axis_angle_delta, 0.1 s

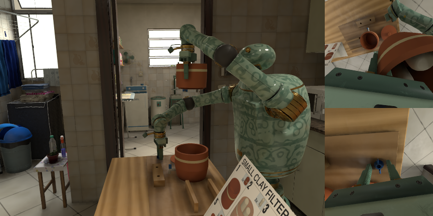R 557 -182 24, 0 -1 -100, 18 -98 1, 42. L 420 -58 492, 3 5 -100, -48 -88 -5, 10. Base. Camera 635 1065 540, -8 -98 -18, -100 8 -2

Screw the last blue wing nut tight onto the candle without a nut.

right position: -0.1 0.0 -0.3; rotation: -0.04 -0.88 -0.48 0.1
left position: -0.1 0.0 0.5; rotation: -0.89 0.46 0.00 2.0; gripper: 0.0
base: 0.0 0.0 0.0
